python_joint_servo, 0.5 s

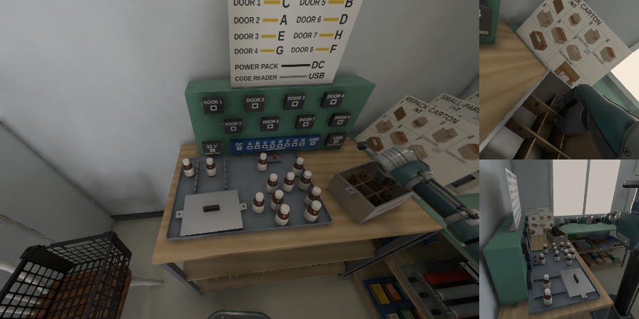R joints 42 67 -41 86 32 -81 77, 553 -537 72, 3 -8 -100, 44 -89 9, 0, tips 14 40 123, 23 53 125, 5 52 125, -10 43 56, -22 42 51. Torso joints 674. Base. Camera 135 -2 580, 73 3 -69, 4 -100 0
arm.servo_j([0.729, 1.173, -0.720, 1.503, 0.558, -1.418, 1.348])
arm.gripper.move(0.000)
arm.move_thumb(0.014, 0.040, 0.123)
arm.move_index(0.023, 0.053, 0.125)
arm.move_middle(0.005, 0.052, 0.125)
arm.move_ring(-0.010, 0.043, 0.056)
arm.move_little(-0.022, 0.042, 0.051)
torso.move(0.674)
base.move(0.000, 0.000, 0.000)

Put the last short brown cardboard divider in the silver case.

arm.servo_j([0.717, 1.167, -0.723, 1.494, 0.550, -1.404, 1.356])
arm.move_thumb(0.014, 0.042, 0.122)
arm.move_index(0.023, 0.052, 0.124)
arm.move_middle(0.005, 0.051, 0.124)
arm.move_ring(-0.010, 0.042, 0.057)
arm.move_little(-0.021, 0.042, 0.051)
